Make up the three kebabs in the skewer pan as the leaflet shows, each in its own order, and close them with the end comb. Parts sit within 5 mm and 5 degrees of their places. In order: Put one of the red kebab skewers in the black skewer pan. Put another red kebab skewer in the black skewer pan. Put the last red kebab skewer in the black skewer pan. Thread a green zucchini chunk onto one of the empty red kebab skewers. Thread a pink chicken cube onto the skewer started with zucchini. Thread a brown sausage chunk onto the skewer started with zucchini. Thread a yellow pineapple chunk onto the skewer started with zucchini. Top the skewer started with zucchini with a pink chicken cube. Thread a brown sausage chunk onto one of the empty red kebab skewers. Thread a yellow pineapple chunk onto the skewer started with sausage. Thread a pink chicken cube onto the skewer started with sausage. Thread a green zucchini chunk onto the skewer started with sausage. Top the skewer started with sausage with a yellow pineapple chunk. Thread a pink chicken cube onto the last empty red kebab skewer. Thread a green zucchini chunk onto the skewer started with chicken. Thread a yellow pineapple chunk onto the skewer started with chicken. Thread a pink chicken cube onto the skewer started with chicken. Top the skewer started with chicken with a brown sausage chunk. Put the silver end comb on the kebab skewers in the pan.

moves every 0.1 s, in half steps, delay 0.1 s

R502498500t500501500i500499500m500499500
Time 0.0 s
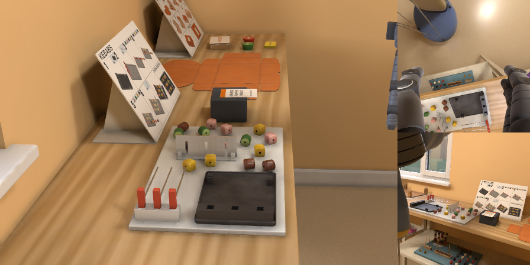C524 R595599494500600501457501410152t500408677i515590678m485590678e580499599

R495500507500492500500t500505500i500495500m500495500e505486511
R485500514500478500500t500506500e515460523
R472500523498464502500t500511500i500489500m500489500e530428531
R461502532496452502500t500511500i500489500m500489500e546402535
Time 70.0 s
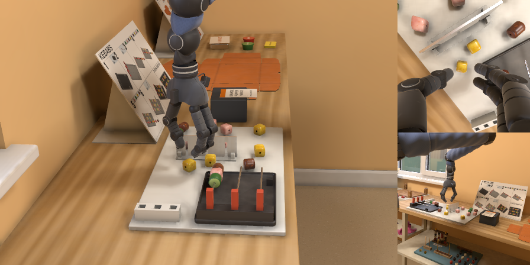C524 R487645554501600500573499432040t500468677i515530679m485531678e552517632

hold
hold
hold
R502498498
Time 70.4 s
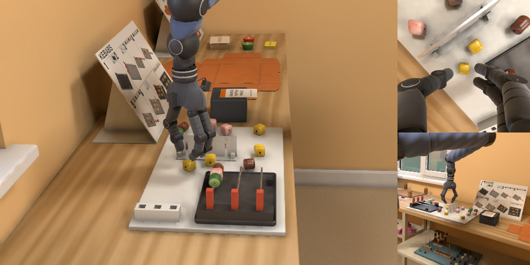C524 R487647554500600500570500429040t500468677i515530679m485531678e551520632

hold
hold
R504498498
hold
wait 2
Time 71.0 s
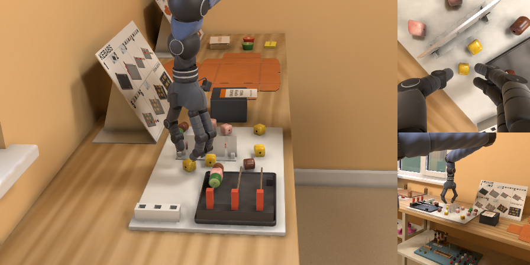C524 R487647555500600500570500429040t500468677i515530679m485531678e551520632

R500518496
R500536496i500498500m500499500
R500538498t500504499i500496499m500497499
R500528498t500503500i500495500m500496500
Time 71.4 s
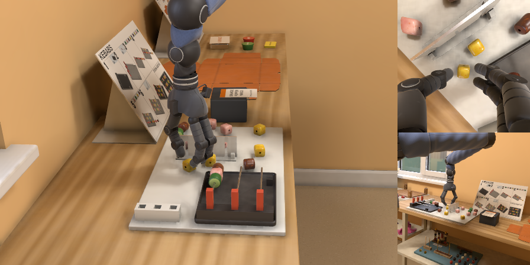C524 R487652554500600500570500429039t500468677i515529679m485530678e550523632

R502516496t500505500i500494500m500495500
Rt500504500i500495500m500496500
Rt500505500i500494500m500495500
Rt500505500i500494500m500495500
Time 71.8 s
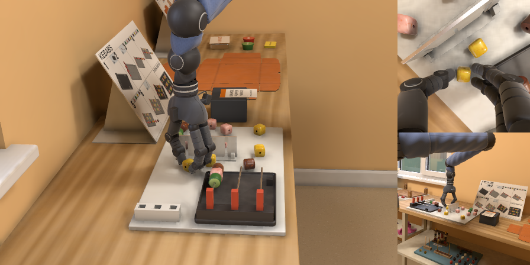C524 R487655554500600500570500429028t500473676i515523678m485525678e550526632

Ri500494500m500495500
Rt500499500i500500499m500495500
Rt500505498i500495498m500497499
Rt500511496i500491496m500494497
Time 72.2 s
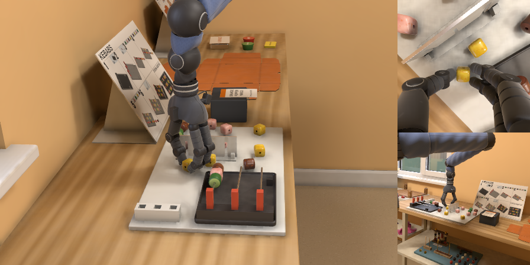C524 R487655554500600500570500429025t500474677i515521679m485522679e550526632

Rt500516494i500488496m500492496
R502494498t500514495m500491497
R502480498500498500500
R504462496500492500500
